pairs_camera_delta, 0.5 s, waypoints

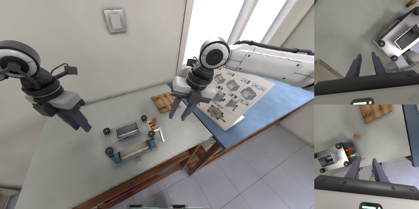R 84 49 439, -20 68 71, 98 19 10, 42. L -289 87 403, 0 70 72, 98 14 -14, 37. Base. Head 0 46. Camera 526, 0 -70 -72

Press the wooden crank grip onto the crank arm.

R: position x=-62 y=-43 z=+89 rotation rx=-22.2 ry=+17.5 rz=+15.8 | L: position x=-1 y=+0 z=+1 rotation rx=-0.1 ry=+0.0 rz=+0.0 | base forward=+0 left=+0 turn_left=+0.0 | head pan=-0.1 tilt=+0.0
